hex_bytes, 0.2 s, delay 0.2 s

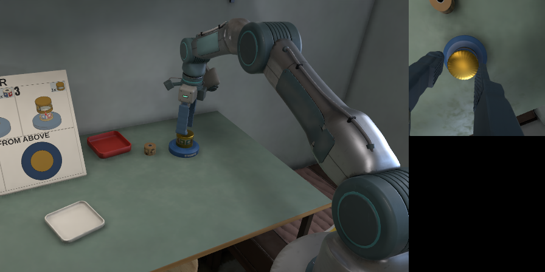R 12 627 1168, -1 100 4, 27 -3 96, 52. Base. Camera 1553, 5 50 87, 99 -11 0

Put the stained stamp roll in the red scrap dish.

93F77A80C6BF8363666C3800800800
